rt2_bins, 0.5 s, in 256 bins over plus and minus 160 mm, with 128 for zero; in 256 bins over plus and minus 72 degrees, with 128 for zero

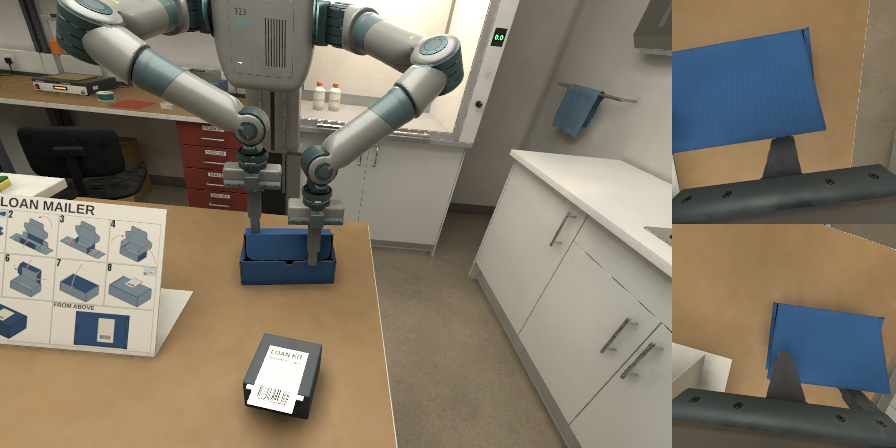R 521 47 931, -1 0 -100, -11 99 0, 0. L 566 201 871, 0 0 -100, -11 99 0, 0. Base. Camera 1227 206 1388, -85 6 -52, 1 100 9

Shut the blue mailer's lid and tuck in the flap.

0 135 129 103 128 128 128 254 160 131 165 128 128 128 255 128 128 128
